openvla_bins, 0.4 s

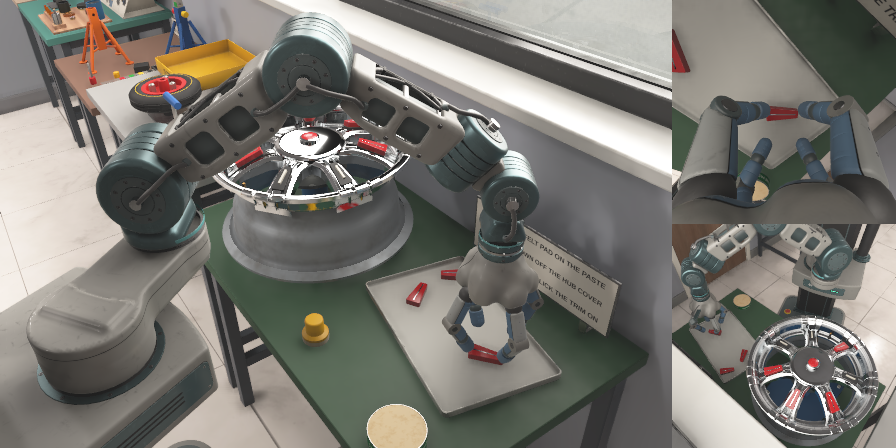R 232 165 935, 7 81 58, 32 53 -79, 57, tips 0 -38 158, 39 0 158, 0 38 158, -38 0 158. Base. Camera 747, -7 -81 -58

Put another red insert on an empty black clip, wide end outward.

129 145 141 128 128 128 91 128 128 128 128 128 128 128 128 128 128 128 128 128 128 128
